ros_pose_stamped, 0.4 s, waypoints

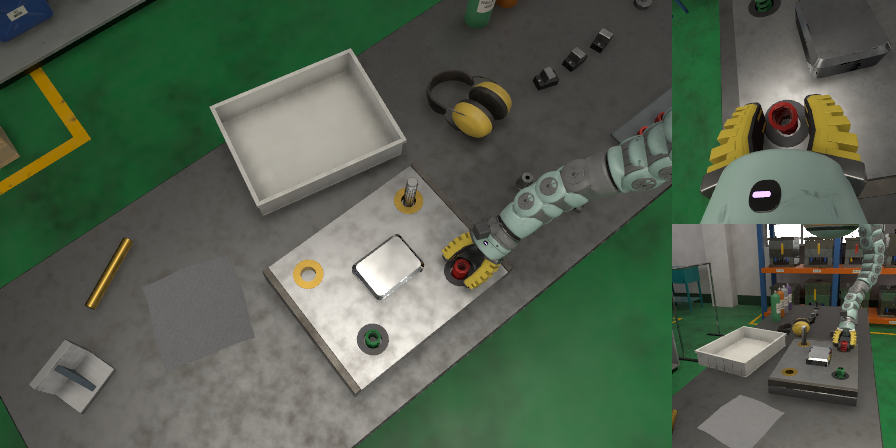R 397 -228 25, 51 -60 -62, -76 -65 -1, 44. Camera 785 -397 1159, -37 -7 -93, -13 99 -2
pose: {position: {x: 0.3969, y: -0.2280, z: 0.0253}, orientation: {x: 0.816, y: -0.379, z: 0.398, w: 0.180}}
gripper: {position: 0.0442}

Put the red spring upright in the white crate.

pose: {position: {x: 0.3967, y: -0.2267, z: 0.0236}, orientation: {x: 0.817, y: -0.381, z: 0.395, w: 0.177}}
gripper: {position: 0.0043}
